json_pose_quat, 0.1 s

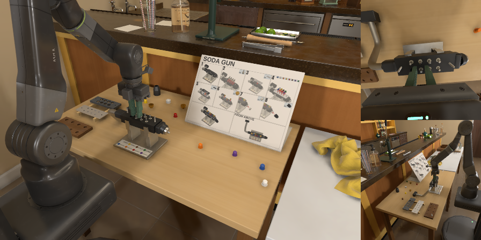R 413 -26 912, -1 0 -100, -1 -100 0, 19. Base. Camera -220 -609 1416, 72 44 -54, 51 -86 -2
{"arm": {"position": [0.413, -0.026, 0.912], "rotation": [0.000, 1.000, -0.003, -0.003], "gripper": 0.019}, "base": [0.000, 0.000, 0.000]}

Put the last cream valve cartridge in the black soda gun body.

{"arm": {"position": [0.412, -0.025, 0.925], "rotation": [0.000, 1.000, -0.003, -0.002]}}
